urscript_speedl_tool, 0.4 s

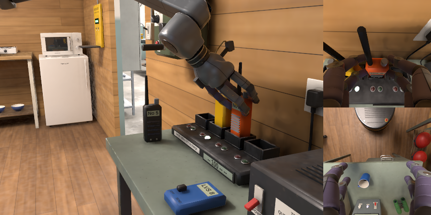R -586 82 454, 0 100 0, 93 0 37, 151, tips 22 -87 176, 22 87 176, -22 87 176, -22 -87 176. L 219 202 825, 67 70 25, 35 0 -94, 51, tips 22 35 175, 22 -35 175, -22 -35 175, -22 35 175. Camera 364, 0 25 97, 100 1 0

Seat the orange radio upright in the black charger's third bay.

speedl(in_tool([0.000, 0.000, 0.000, 0.00, 0.00, 0.00]), a=5) # right
rq_move(0) # right
set_thumb([0.000, 0.000, 0.000]) # right
set_index([0.000, 0.000, 0.000]) # right
set_middle([0.000, 0.000, 0.000]) # right
set_ring([0.000, 0.000, 0.000]) # right
speedl(in_tool([-0.018, -0.001, 0.017, 0.00, 0.00, 0.00]), a=5) # left
rq_move(193) # left
set_thumb([0.000, 0.000, 0.000]) # left
set_index([0.000, 0.000, 0.000]) # left
set_middle([0.000, 0.000, 0.000]) # left
set_ring([0.000, 0.000, 0.000]) # left
